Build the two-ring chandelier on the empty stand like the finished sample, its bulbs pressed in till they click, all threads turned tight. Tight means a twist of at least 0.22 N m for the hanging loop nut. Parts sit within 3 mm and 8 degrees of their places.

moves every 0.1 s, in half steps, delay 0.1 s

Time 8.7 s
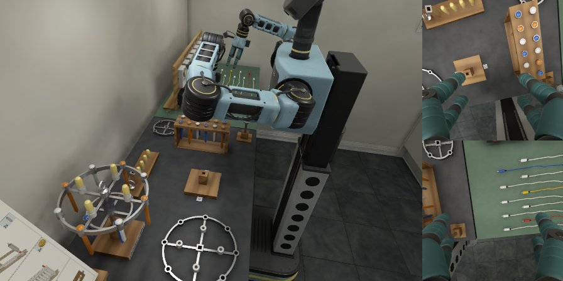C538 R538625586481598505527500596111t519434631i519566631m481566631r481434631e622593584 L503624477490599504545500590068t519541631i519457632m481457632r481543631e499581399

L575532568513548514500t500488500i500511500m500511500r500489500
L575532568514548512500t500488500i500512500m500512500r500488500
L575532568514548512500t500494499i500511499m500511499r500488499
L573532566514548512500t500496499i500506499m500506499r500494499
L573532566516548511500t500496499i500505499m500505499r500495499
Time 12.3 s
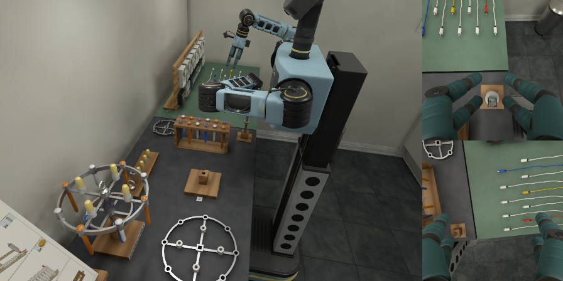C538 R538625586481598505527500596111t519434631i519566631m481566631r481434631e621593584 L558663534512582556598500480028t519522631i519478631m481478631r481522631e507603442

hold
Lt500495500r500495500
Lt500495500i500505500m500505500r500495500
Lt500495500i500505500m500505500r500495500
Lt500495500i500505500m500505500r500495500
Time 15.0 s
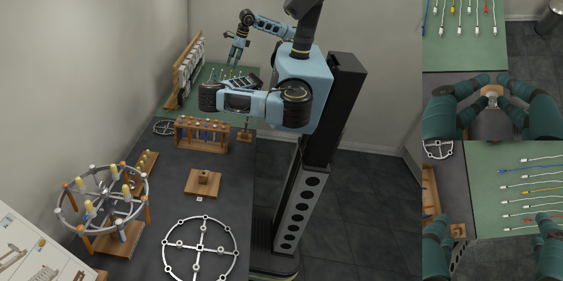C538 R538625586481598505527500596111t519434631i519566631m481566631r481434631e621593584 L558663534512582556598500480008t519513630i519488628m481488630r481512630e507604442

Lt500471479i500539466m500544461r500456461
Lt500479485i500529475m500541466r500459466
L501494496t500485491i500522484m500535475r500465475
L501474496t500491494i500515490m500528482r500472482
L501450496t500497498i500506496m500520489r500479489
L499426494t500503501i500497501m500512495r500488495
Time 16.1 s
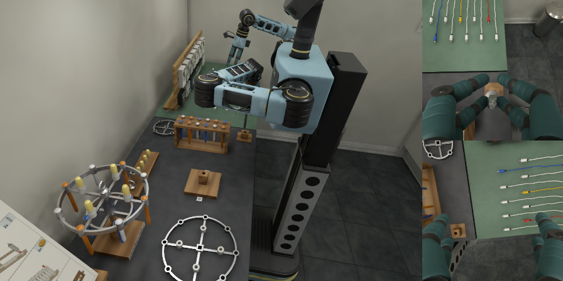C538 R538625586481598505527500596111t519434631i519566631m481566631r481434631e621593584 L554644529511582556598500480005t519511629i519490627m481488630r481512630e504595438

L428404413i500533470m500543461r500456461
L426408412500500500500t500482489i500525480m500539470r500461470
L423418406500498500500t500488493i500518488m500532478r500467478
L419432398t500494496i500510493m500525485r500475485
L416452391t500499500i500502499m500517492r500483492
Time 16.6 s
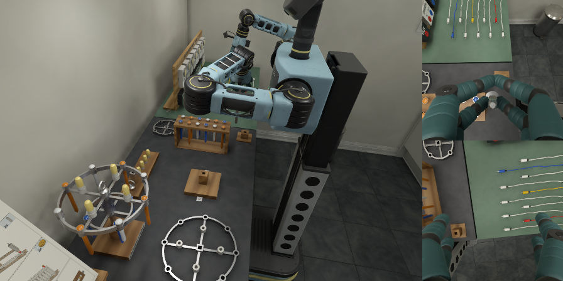C538 R538625586481598505527500596111t519434631i519566631m481566631r481434631e621593584 L539626513511582556598500481000t519507626i519497624m481489630r481511630e498588416

L417470385t500505503i500493503m500508497r500492497
L418486378t500509504i500487505m500502499r500498499
L423496373498498500500
L428504370t500491496i500512494m500521489r500478489
L434514367t500475485i500533477m500538473r500462473
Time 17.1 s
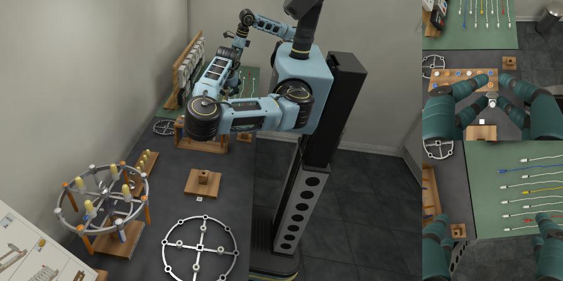C538 R538625586481598505527500596111t519434631i519566631m481566631r481434631e622593584 L523621490511582557598500481013t519515630i519486628m481488630r481512631e500590388

L438530369t500470479i500540466m500544461r500456461
L443544370t500480486i500528476m500542465r500459465
L450560375t500485491i500521485m500536474r500464474e598518387
L452570378498498500500t500491495i500513492m500529482r500471482
L457576382t500497499i500505497m500521489r500479489
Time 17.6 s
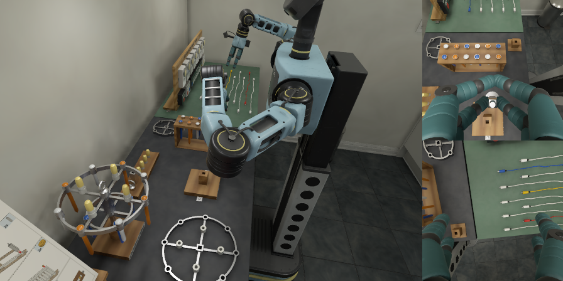C538 R538625586481598505527500596111t519434631i519566631m481566631r481434631e622593584 L511628466511582557598500482000t519506626i519497623m481489630r481511630e516596362

L458578388t500503502i500497502m500513495r500487495
L465566405t500509504i500488505m500503499r500497499
L472552424i500488505m500502499r500498499
L483532452t500499500i500500501m500511495r500489495
Lt500482490i500524486m500531481r500469481
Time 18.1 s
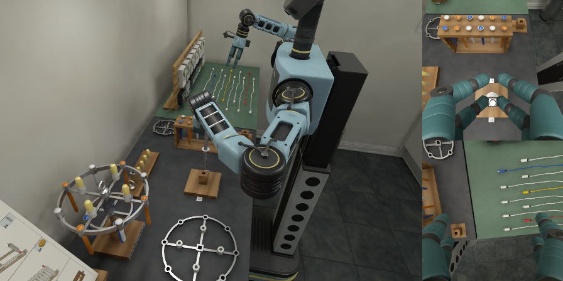C538 R538625586481598505527500596111t519434631i519566631m481566631r481434631e621593584 L504641447510582557598500483012t519515630i519487628m481488631r481512631e534597348

L500506490t500470480i500539468m500543464r500457464
Li500533470m500544461r500456461
Lt500483489i500525481m500539470r500461470
Lt500488493i500517488m500532478r500467478
Lt500494497i500510494m500525485r500474485
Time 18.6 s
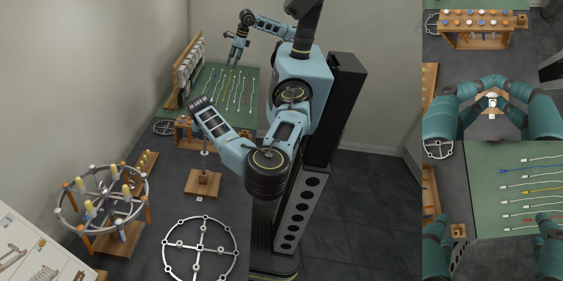C538 R538625586481598505527500596111t519434631i519566631m481566631r481434631e621593584 L503643445510582556598500483000t519506626i519497623m481490630r481511630e536596347

Lt500500501i500501499m500517491r500483491
L502498500t500506503i500492504m500508497r500492497
L502498502t500509504i500487505m500502499r500498499
hold
Lt500491496i500512494m500521489r500478489
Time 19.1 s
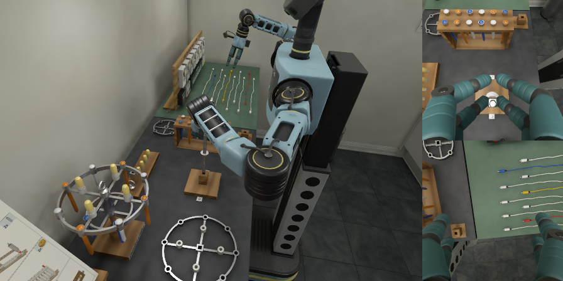C538 R538625586481598505527500596111t519434631i519566631m481566631r481434631e621593584 L503643445510582556598500483009t519514629i519488627m481488630r481512631e536596347

Lt500475485i500533477m500538473r500462473
Lt500470479i500540466m500544461r500456461
Lt500480486i500528477m500542465r500459465
Lt500486491i500520485m500536474r500464473
Lt500491495i500513492m500529482r500471482
Lt500497499i500505498m500521489r500479489
Lt500503501i500496502m500513494r500487494
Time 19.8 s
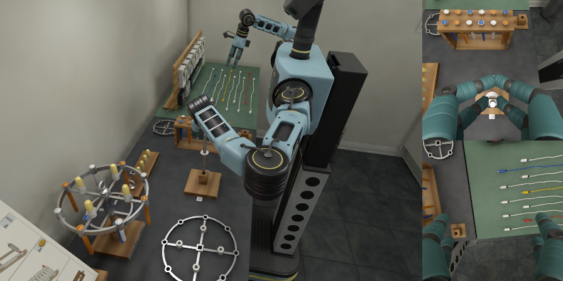C538 R538625586481598505527500596111t519434631i519566631m481566631r481434631e621593584 L503643445510582556598500483000t519507626i519497623m481489630r481511630e535597347

Lt500509504i500487506m500503499r500497499
Li500487505m500502499r500498499
Lt500498500i500501500m500513494r500486494
Lt500480490i500526484m500532480r500468480
Lt500469479i500540466m500544462r500456462
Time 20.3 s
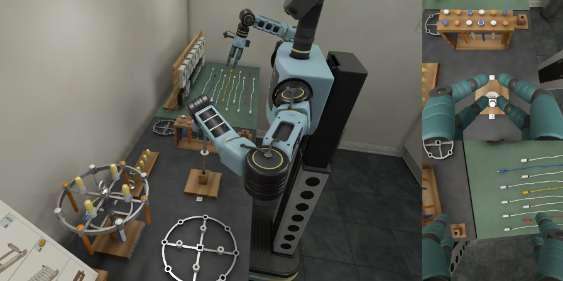C538 R538625586481598505527500596111t519434631i519566631m481566631r481434631e621593584 L503643445510582556598500483006t519512629i519490627m481488630r481511630e536597347

Lt500477483i500532472m500544462r500457461
Lt500483489i500523482m500538471r500462470
Lt500489494i500516490m500532479r500468479
Lt500495497i500508495m500524486r500475486
Lt500501500i500500501m500516492r500484492
Lt500507503i500491504m500507497r500493497
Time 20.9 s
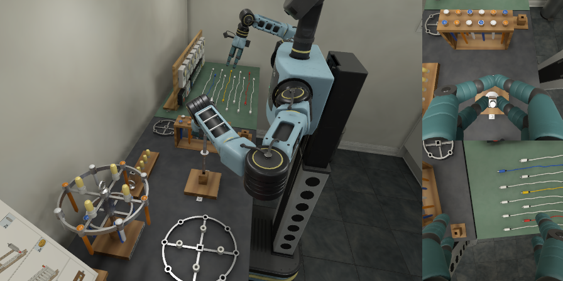C538 R538625586481598505527500596111t519434631i519566631m481566631r481434631e621593584 L503643445510582556598500483000t519507626i519497623m481489630r481511630e536597347

Lt500509504i500487506m500502499r500498499
hold
Lt500493497i500508496m500518492r500482491
Lt500477487i500531480m500535477r500465477
Lt500469478i500541465m500544461r500456461
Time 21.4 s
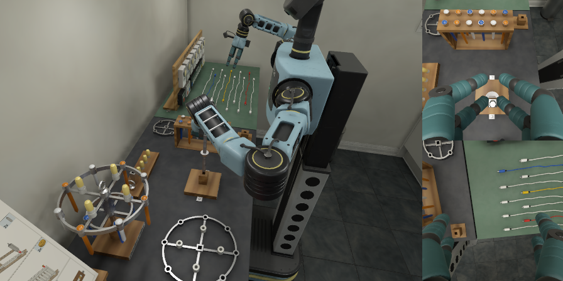C538 R538625586481598505527500596111t519434631i519566631m481566631r481434631e621593584 L503643445510582556598500483011t519514629i519487628m481488630r481512630e536597347

Lt500478485i500529474m500542463r500457463
Lt500484490i500522483m500537472r500463472
L502502498t500490495i500514491m500530481r500469481
L502514498502498498500t500496498i500506496m500523487r500477487
L500524498t500502501i500498501m500514493r500485493
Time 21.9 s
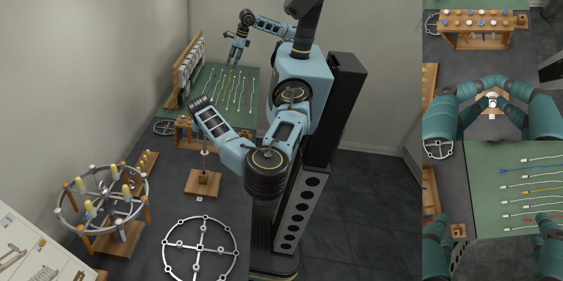C538 R538625586481598505527500596111t519434631i519566631m481566631r481434631e621593584 L503643445510582556598500483000t519507626i519497623m481489630r481511630e535597347

L500530500t500508504i500489505m500505498r500495498
L500530500t500509504i500487505m500502499r500498499
L502532500t500501501i500497502m500509496r500491496
L504532497t500484492i500521488m500528484r500471483
L504532497t500471481i500538470m500542466r500458466
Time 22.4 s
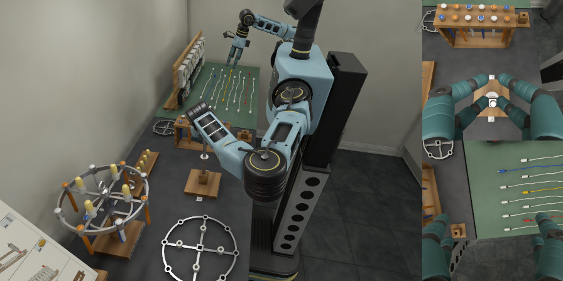C538 R538625586481598505527500596111t519434631i519566631m481566631r481434631e621593584 L503649445511582557599499483008t519513629i519489627m481488630r481512630e535598348

L502526498t500474482i500535470m500544462r500456462
L502518498t500482488i500525480m500539469r500461469
Lt500487493i500518488m500533478r500466477
Lt500493497i500510494m500526485r500474485
Lt500499500i500502499m500518491r500482491
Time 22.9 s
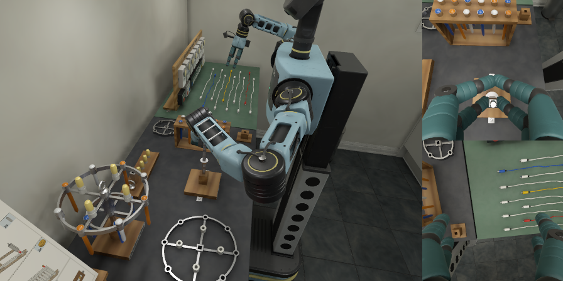C538 R538625586481598505527500596111t519434631i519566631m481566631r481434631e621593584 L503653445510582557599499483000t519507626i519497623m481490630r481511630e535599348

Lt500505503i500493504m500508497r500491497
Lt500509504i500487506m500502500r500498500
L502500500i500489505r500497499
Lt500491496i500512494m500521489r500478489
Lt500475485i500533477m500538473r500462473
Lt500470479i500539466m500544461r500456461
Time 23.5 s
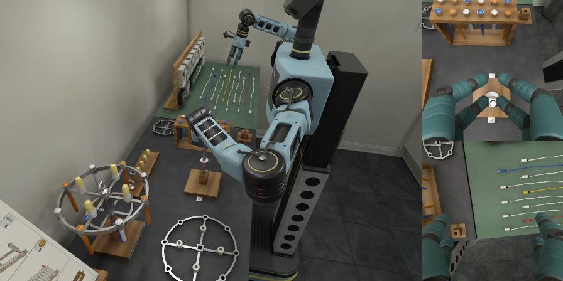C538 R538625586481598505527500596111t519434631i519566631m481566631r481434631e621593584 L503653445510582557599499483008t519513629i519489627m481488630r481512630e535599348

Lt500479485i500528476m500541465r500458465
Lt500485491i500521485m500536474r500464474
Lt500491495i500513492m500529482r500471482
Lt500497498i500505497m500521488r500478488
Lt500503501i500497501m500512494r500487494
Lt500509504i500488505m500503499r500497499
Li500487505m500503499r500498499
Lt500501501i500497502m500510496r500491496
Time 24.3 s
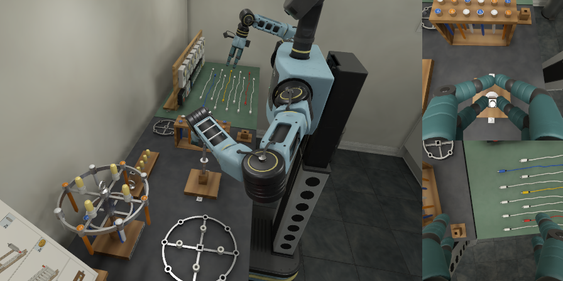C538 R538625586481598505527500596111t519434631i519566631m481566631r481434631e621593584 L503653445510582557599499483001t519511628i519494625m481488630r481511630e535599348

Lt500483491i500522487m500529483r500471483
Lt500470481i500539470m500542466r500458466
Lt500474482i500535470m500543462r500456462
Lt500480486i500527477m500541465r500459465
Lt500485491i500520485m500536474r500464474
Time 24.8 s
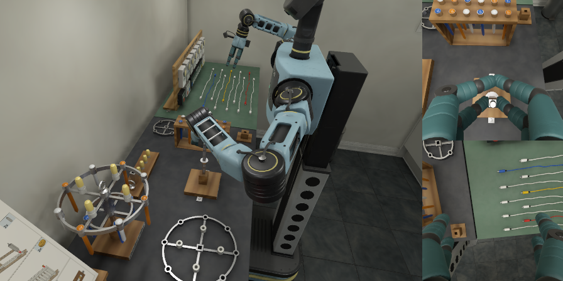C538 R538625586481598505527500596111t519434631i519566631m481566631r481434631e621593584 L503653445510582557599499483000t519507626i519497623m481489630r481511630e535599348

Lt500490495i500513492m500529482r500471482
Lt500496499i500505498m500521489r500479489
Lt500502501i500496502m500512494r500487494
Lt500508504i500488505m500503499r500497499
Lt500509503i500488505m500502499r500498499
Lt500499500i500500501m500512495r500489495
Lt500482491i500524486m500530482r500470482
Lt500470480i500539468m500543464r500457464
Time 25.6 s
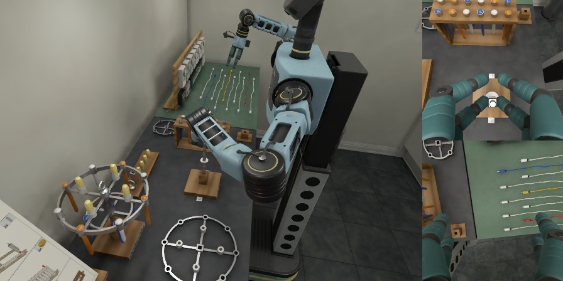C538 R538625586481598505527500596111t519434631i519566631m481566631r481434631e621593584 L503653445510582557599499483006t519512629i519490627m481488630r481512630e535599348

Lt500476482i500533470m500543462r500456462
Lt500483489i500524481m500538471r500462471
Lt500489493i500516489m500532479r500468479
Lt500494497i500509495m500525486r500476486
Lt500500501i500501500m500516492r500484492
Lt500506503i500491504m500507497r500493497
Lt500509504i500487505m500502499r500498499
hold
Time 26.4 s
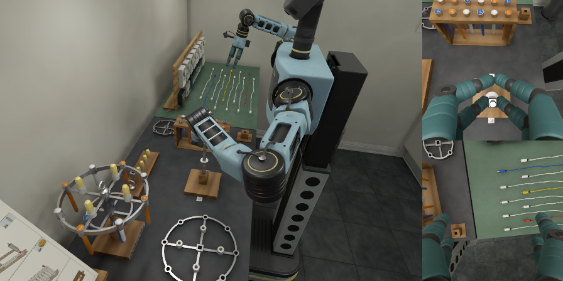C538 R538625586481598505527500596111t519434631i519566631m481566631r481434631e621593584 L503653445510582557599499483002t519511628i519493625m481488630r481512630e535599348

Lt500489494i500514492m500523488r500477488
Lt500473484i500535475m500539472r500461472
Lt500470479i500539467m500544462r500456462
Lt500480486i500528477m500541466r500458466
Lt500484490i500522484m500537472r500462472
Lt500490494i500515490m500531479r500469479
Lt500505501i500496501m500512493r500488493
Lt500519505i500478507m500493500r500507500
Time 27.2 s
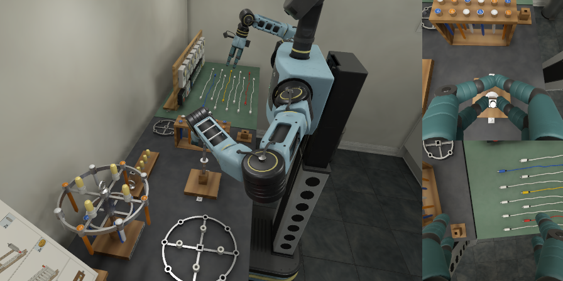C538 R538625586481598505527500596111t519434631i519566631m481566631r481434631e621593584 L503653445510582557599499483000t519507626i519497623m481489630r481511630e535599348

Lt500520505i500474507m500489501r500511501
Lt500514504i500480506m500488502r500512502
R502498498t500503500i500497500m500497500r500503500 L502496500t500504501i500492502m500492501r500507501
R489498484500508500500t500512500i500488500m500488500r500512500 L502480498t500499500i500499501m500497500
R473498464500518498500t500512500 L502456498t500498500i500501501r500499500
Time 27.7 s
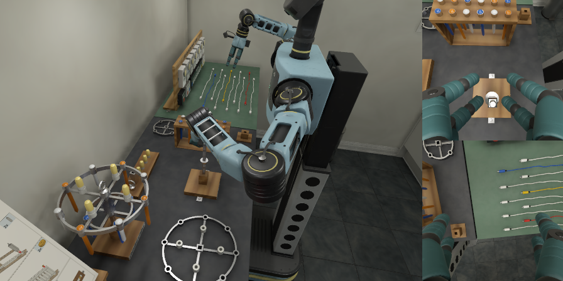C538 R538625586481598505527500596111t519435631i519565631m481565631r481435631e621593584 L503653445510582557599499483036t519527631i519474630m481478631r481522631e535599348

R453500441499532496500t500511500i500489500m500489500r500511500 L501432496t500498500i500502501m500501500r500499500
R435500422497542494500t500511499i500490499m500490499r500510499 L499418492498496500500t500498500
R426500412497548494500t500511500i500489500m500489500r500511500 L491428473496484501500i500502500
R423498406497550494500t500511500i500489500m500489500r500511500 L481446452492470501500t500499500
R422500404495552495500t500512500i500488500m500488500r500512500 L474466433490458502500t500499500
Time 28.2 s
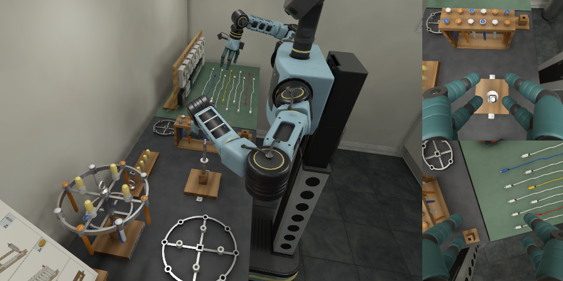C538 R529625575485599508546500589078t519454631i519548631m481548631r481452631e608591590 L503642444509582556599499486032t519524631i519476631m481478631r481521631e537596347

R422498402495552497500t500512500i500489500m500489500r500511500 L470476424488452500500t500499500i500501500
R419498407495552497500t500512500i500489500m500489500r500511500 L470480420488448500500i500501500
R413498412495552497500t500512500i500488500m500488500r500512500 L468482420487448498500t500499500i500502500
R409500423493552497500t500511500i500488500m500488500r500512500e356496477 L468482420487448498500
R403502432493552497500t500505500i500488500m500488500r500512500e369490468 L468484420487448496500
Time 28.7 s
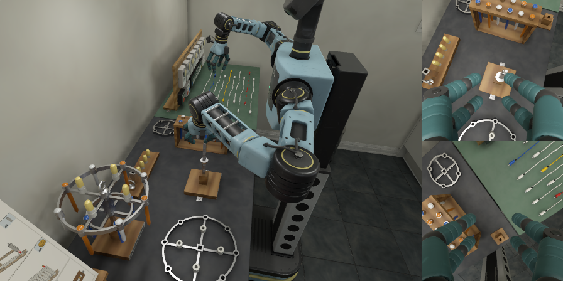C538 R513624557492599509573499568043t519472631i519532631m481532631r481468631e579590594 L496636430492586550599499517029t519522631i519478631m481478631r481521631e548591342

R399518445493552497500t500504500i500494500m500494500r500506500e382494462 L470484420487448496500
R397538457494552499500i500497499m500497499r500503499 L472484420487448496500
R403572470494548499500t500510497i500487496m500487496r500513496 L476482421487448494500
R415600480496544501500t500501500i500498500m500498500r500502500 L484482422489448494500
R429624488496540501500 L494482422488448492500
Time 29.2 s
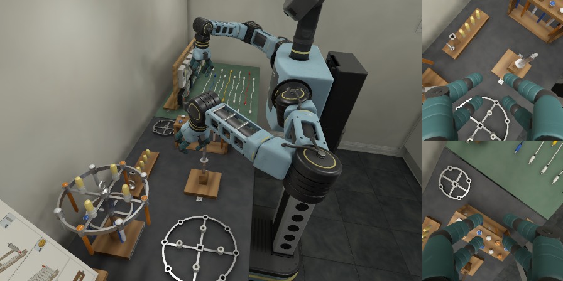C538 R493629546498600507592499539022t519481631i519520630m481520630r481480630e555590587 L490634414479590537587499550027t519522631i519479631m481478631r481521631e557589341

R440634492496536503500 L504482420488448492500
R446640495496532503500 L514482420490448492500e546494498
R449642497496532503500 L522482419490448492500e551496499
R449644499496530503500 L529484420492448489500
R449644499496530503500 L530484419492448489500
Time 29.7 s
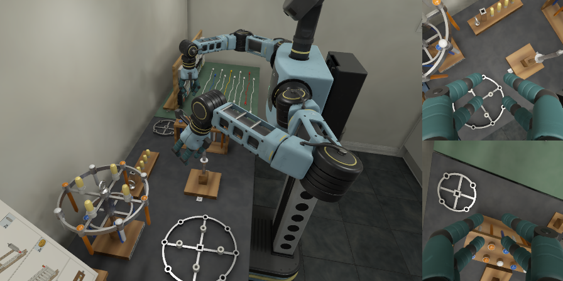C538 R480654544501600505599499515023t519480631i519520631m481520631r481480631e546598581 L490630398473594523564499577027t519522631i519479631m481478631r481521631e566587340

R447644499496530503500 L530484419492450489500
R449642499496532503500 L530482419492450489500
R451636500497530505500 L530482418494448487500
R455628500497528505500 L530484418494448487500
R464604502497522505500 L527484424496452489500
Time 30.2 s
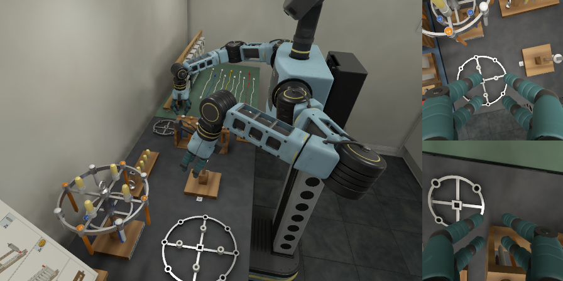C538 R470682542502600502600498495023t519480631i519520631m481520631r481480631e538609571 L496627382475596509534500594027t519522631i519479631m481478631r481521631e577586341

R474578503499516504500 L525486435496458489500
R485546505501510504500 L518490454499470492500
R495524505500506502500
R499508504 L506496491
hold
